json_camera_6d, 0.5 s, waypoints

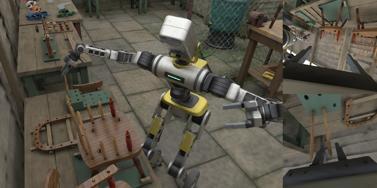R -526 -145 1544, -62 75 24, 38 55 -74, 34. L 352 91 945, -93 14 34, -21 56 -80, 110. Base. Camera 1089, 3 -81 -58
{"right": {"position": [-0.526, -0.145, 1.544], "rotation": [0.687, 0.368, 0.627, 0.383, 0.550, -0.742], "gripper": 0.034}, "left": {"position": [0.352, 0.091, 0.945], "rotation": [0.306, 0.813, 0.495, -0.209, 0.564, -0.799], "gripper": 0.110}, "base": [0.000, 0.000, 0.000]}

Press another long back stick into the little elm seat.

{"right": {"position": [-0.526, -0.145, 1.544], "rotation": [0.687, 0.368, 0.627, 0.383, 0.550, -0.742], "gripper": 0.000}, "left": {"position": [0.352, 0.091, 0.945], "rotation": [0.306, 0.814, 0.494, -0.209, 0.564, -0.799], "gripper": 0.110}, "base": [0.000, 0.000, 0.000]}
